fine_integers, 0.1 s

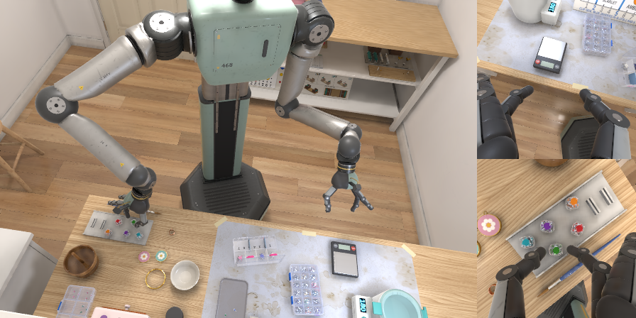R 363 -452 46, 14 -36 -92, -81 -58 10, 33, tips 0 -26 145, 23 102 129, 0 24 147, -23 102 129. L 521 299 148, 59 -11 -80, -17 -98 0, 75, tips 0 48 145, 23 -102 130, 0 -45 146, -23 -102 130. Base. Camera 910 -250 1159, -54 19 -82, 23 97 7
36255,-45161,4619,25435,-12814,4203,3320,0,-2647,14540,2303,10236,12946,0,2443,14707,-2303,10242,12926,52107,29908,14841,29175,-2537,9694,7528,0,4763,14487,2303,-10161,13014,0,-4536,14648,-2303,-10160,13015,0,0,0

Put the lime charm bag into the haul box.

36175,-44967,4311,25435,-12813,4201,3330,0,-2662,14536,2303,10231,12954,0,2450,14702,-2303,10175,12997,52114,29911,14835,29163,-2530,9693,7511,0,4698,14494,2303,-10314,12866,0,-4543,14641,-2303,-10314,12866,-5,1,3
